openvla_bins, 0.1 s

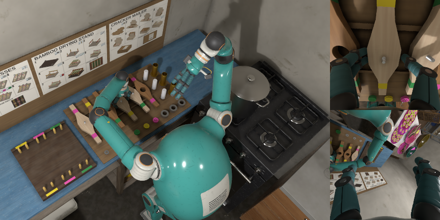R 41 -90 1225, -62 70 34, 1 44 -90, 126, tips 0 -75 146, 12 74 147, -12 74 147. L -263 -50 1871, -13 54 83, 76 -48 43, 74, tips 0 46 146, 12 -45 147, -12 -45 147. Base. Camera 1600, 13 -54 -83

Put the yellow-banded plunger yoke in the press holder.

128 128 128 128 128 128 255 128 128 128 128 128 128 128 128 128 128 128 128 128 128 128 124 128 125 128 128 130 128 128 130 128 128 128 128
